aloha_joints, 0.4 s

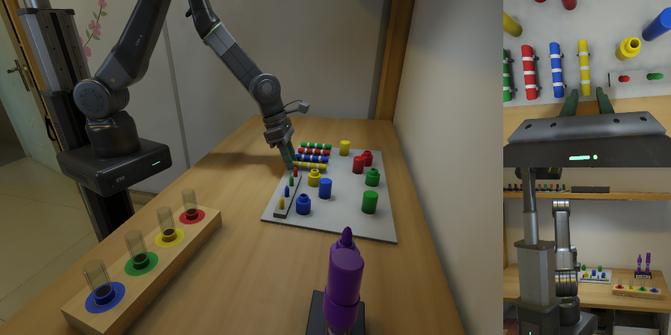R joints -32 50 91 -16 20 29, 589 233 28, 33 10 -94, 29 -96 0, 34. Torso joints 404. Base. Camera 934 -409 370, -55 71 -44, 81 59 -5
[-0.559, 0.870, 1.594, -0.276, 0.350, 0.508, 0.31, 0.404, 0.000, 0.000, 0.000]

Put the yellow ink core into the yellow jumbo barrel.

[-0.559, 0.870, 1.593, -0.275, 0.353, 0.507, 0.11, 0.404, 0.000, 0.000, 0.000]
